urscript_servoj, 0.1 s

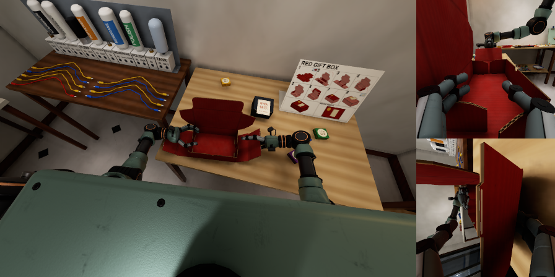R joints 5 18 79 85 -89 80, 445 -153 95, 4 92 -40, 6 -40 -91, 101, tips 0 -59 145, 12 59 146, -12 58 147. L joints 13 12 54 97 -94 -28, 454 114 86, 3 -100 -7, -99 -3 -10, 58, tips 0 38 145, 12 -39 146, -12 -36 146. Torso joints 756. Base. Camera 110 6 739, 46 6 -88, 12 -99 0
servoj([0.0901, 0.3203, 1.3751, 1.4819, -1.5479, 1.3987]) # right
rq_move(52) # right
set_thumb([0.000, -0.059, 0.145]) # right
set_index([0.012, 0.059, 0.146]) # right
set_middle([-0.012, 0.058, 0.147]) # right
servoj([0.2312, 0.2097, 0.9351, 1.6923, -1.6389, -0.4923]) # left
rq_move(138) # left
set_thumb([0.000, 0.038, 0.145]) # left
set_index([0.012, -0.039, 0.146]) # left
set_middle([-0.012, -0.036, 0.146]) # left
set_torso([0.756])
set_base([0.000, 0.000, 0.0000])

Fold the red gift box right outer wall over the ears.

servoj([0.0750, 0.3041, 1.3560, 1.6152, -1.5451, 1.2794]) # right
rq_move(53) # right
set_index([0.012, 0.057, 0.147]) # right
servoj([0.2563, 0.2036, 0.8403, 1.6918, -1.6517, -0.5213]) # left
rq_move(130) # left
set_thumb([0.000, 0.040, 0.145]) # left
set_index([0.012, -0.038, 0.146]) # left
set_middle([-0.012, -0.039, 0.146]) # left
set_torso([0.755])
set_base([0.000, 0.000, 0.0004])
